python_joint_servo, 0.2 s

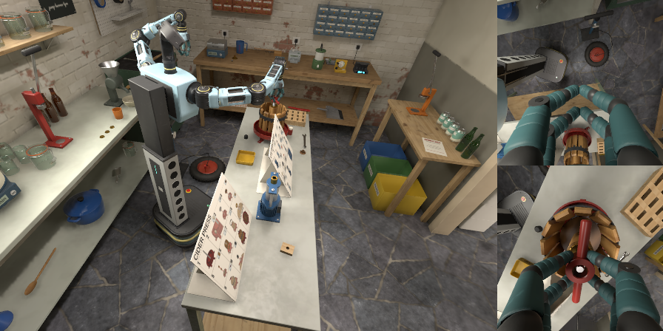R joints 93 48 -78 66 -94 104 -138, 568 -359 282, 0 1 -100, 91 -41 0, 16, tips 19 -16 130, 19 15 130, -19 16 130, -19 -15 130. L joints 140 60 -99 107 -55 115 72, 363 261 458, 0 0 -100, 94 34 0, 0, tips 19 5 130, 19 -8 130, -19 -6 130, -19 7 131. Torso joints 778. Base. Camera -740 -1153 1022, 61 45 -66, 63 -77 6
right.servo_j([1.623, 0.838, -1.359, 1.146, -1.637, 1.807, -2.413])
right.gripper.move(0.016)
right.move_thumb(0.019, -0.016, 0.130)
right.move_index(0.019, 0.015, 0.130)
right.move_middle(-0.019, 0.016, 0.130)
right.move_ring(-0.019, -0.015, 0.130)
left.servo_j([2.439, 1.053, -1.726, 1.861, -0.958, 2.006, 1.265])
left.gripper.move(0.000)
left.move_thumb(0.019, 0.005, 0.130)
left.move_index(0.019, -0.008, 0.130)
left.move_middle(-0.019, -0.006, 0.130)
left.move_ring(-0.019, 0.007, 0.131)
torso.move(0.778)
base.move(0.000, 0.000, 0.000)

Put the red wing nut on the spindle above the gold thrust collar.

right.servo_j([1.613, 0.843, -1.360, 1.156, -1.638, 1.796, -2.408])
right.gripper.move(0.000)
right.move_thumb(0.018, 0.001, 0.123)
right.move_index(0.022, -0.012, 0.115)
right.move_middle(-0.016, -0.012, 0.115)
right.move_ring(-0.016, 0.010, 0.117)
left.servo_j([2.439, 1.054, -1.726, 1.862, -0.958, 2.006, 1.265])
left.move_thumb(0.019, 0.003, 0.130)
left.move_index(0.019, -0.005, 0.129)
left.move_middle(-0.019, -0.003, 0.129)
left.move_ring(-0.019, 0.003, 0.129)
